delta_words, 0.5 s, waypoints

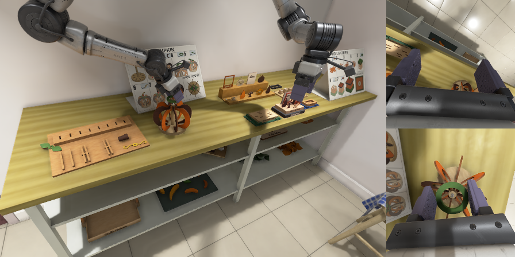R -49 393 774, 39 87 32, 64 0 -77, 55. L 386 275 623, 1 100 -6, -65 -4 -76, 94. Base. Camera 555, 4 59 81, 100 -7 0

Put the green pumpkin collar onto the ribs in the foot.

R down 6 tipaway 0 close 5 L left 1 up 1 B500500500
